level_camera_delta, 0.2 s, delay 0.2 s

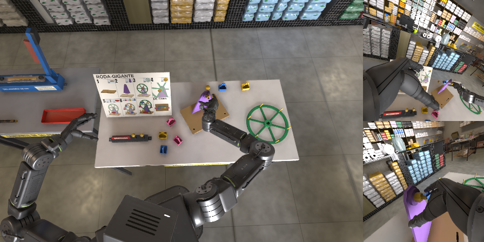R 153 1020 528, -39 57 72, 87 -4 50, 54, tips 13 -6 104, 13 85 105, 5 36 62, -8 34 55, -18 33 50. L -326 724 251, 87 47 17, 19 0 -98, 81, tips 13 10 103, 18 -89 104, 3 -89 105, -11 -90 102, -24 -88 86. Base. Camera 1228, 1 93 36, 100 -1 0

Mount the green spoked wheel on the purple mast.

R508489486500500500501t500499500i500500500m500500500r500500499l500500500 L500500500 B500500500
